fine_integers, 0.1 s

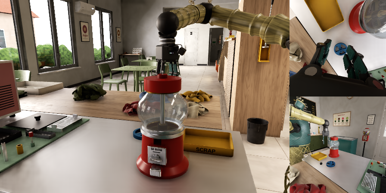R 637 -319 264, 0 -1 -100, 95 30 0, 48. Base. Camera 903 513 415, -19 -95 -24, -98 20 -2
63748,-31943,26403,18549,25299,-54,4808,0,0,0

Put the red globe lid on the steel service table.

65271,-28196,29990,22672,21716,-69,4808,7,3,2
